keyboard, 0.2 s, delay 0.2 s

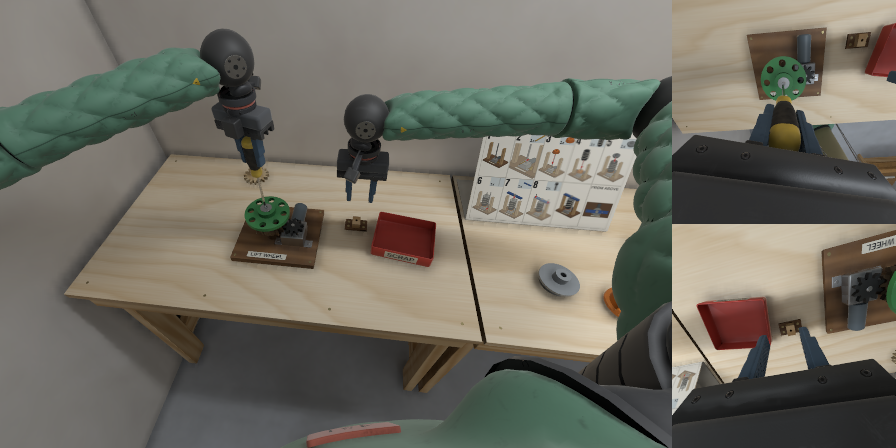R 60 523 536, 0 100 0, -99 0 11, 42. L -185 422 552, 1 100 -2, 91 -1 -41, 29. Base. Head -18 49. Camera 720, 0 76 65, 100 0 0

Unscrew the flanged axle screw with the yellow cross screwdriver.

L> e24 x28
